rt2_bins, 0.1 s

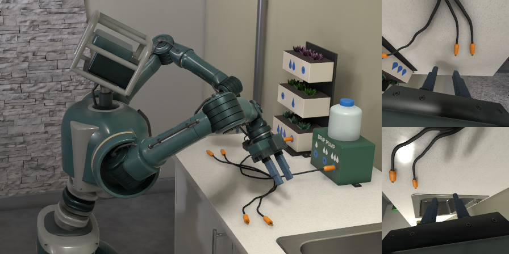R 488 -244 100, 33 -52 -79, 86 52 2, 36. L 483 193 101, 21 50 -84, -93 37 -1, 36. Base. Camera -196 -1672 791, 26 91 -33, 96 -27 2

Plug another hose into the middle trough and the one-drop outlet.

0 115 117 124 126 126 108 171 115 129 124 129 128 151 171 128 128 128
